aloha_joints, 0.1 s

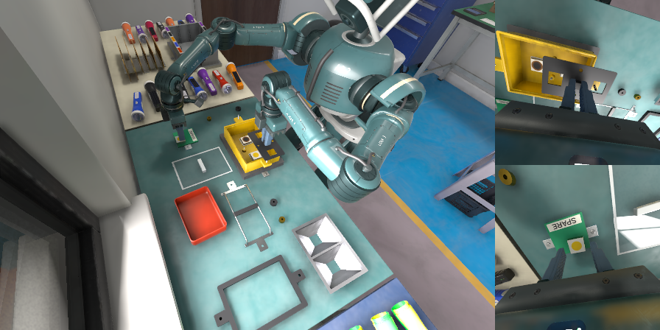R joints 96 18 -103 58 -80 84 -138, 597 -142 53, 0 -1 -100, 7 100 -1, 47. L joints 91 30 -79 118 96 -100 88, 359 71 120, 1 0 -100, 0 100 0, 10. Torso joints 241. Base. Camera 677 506 690, -30 -52 -80, -90 44 5
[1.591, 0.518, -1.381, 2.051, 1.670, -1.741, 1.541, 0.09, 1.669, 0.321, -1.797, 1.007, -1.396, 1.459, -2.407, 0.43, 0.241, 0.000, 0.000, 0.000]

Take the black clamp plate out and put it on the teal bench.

[1.577, 0.695, -1.351, 2.166, 1.695, -1.758, 1.480, 0.00, 1.670, 0.322, -1.797, 1.008, -1.396, 1.460, -2.406, 0.43, 0.241, 0.000, 0.000, 0.000]
